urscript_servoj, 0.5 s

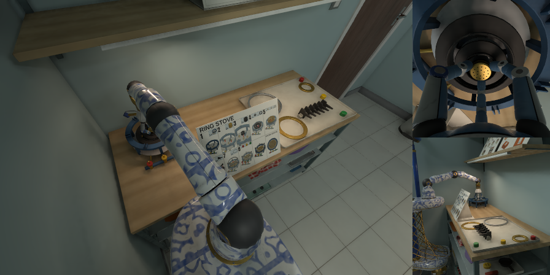R joints -13 69 -10 45 10 67 54, 689 97 887, -1 -1 -100, 66 -75 0, 36, tips 0 -27 146, 21 14 146, -23 14 146. Torso joints 582. Base. Camera 7 117 1599, 55 -28 -79, -46 -89 0
servoj([-0.2204, 1.1999, -0.1737, 0.7817, 0.1694, 1.1763, 0.9355])
rq_move(190)
set_thumb([0.000, -0.027, 0.146])
set_index([0.021, 0.014, 0.146])
set_middle([-0.023, 0.014, 0.146])
set_torso([0.582])
set_base([0.000, 0.000, 0.0000])

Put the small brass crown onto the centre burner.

servoj([-0.2221, 1.1946, -0.1756, 0.7863, 0.1706, 1.1776, 0.9441])
rq_move(184)
set_thumb([0.000, -0.029, 0.146])
set_index([0.023, 0.015, 0.146])
set_middle([-0.024, 0.014, 0.146])
set_base([0.000, 0.000, -0.0001])
